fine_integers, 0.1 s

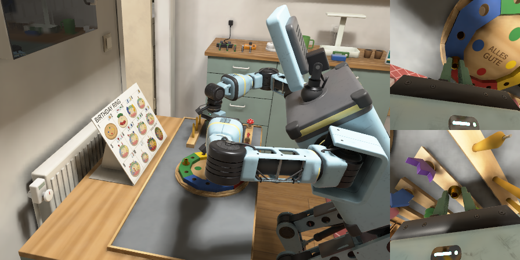R 530 -309 45, 0 0 -100, 87 -50 0, 31. L 423 80 69, 1 0 -100, 26 -97 0, 16. Base. Camera 330 1111 781, 18 -88 -45, -98 -21 3
53029,-30910,4536,-27193,-15707,4,3080,42337,8031,6879,31122,4057,113,1578,0,0,0

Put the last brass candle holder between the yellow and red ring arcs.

53025,-30931,4293,-27193,-15706,2,187,42349,8041,6130,31118,4063,118,0,-7,12,1
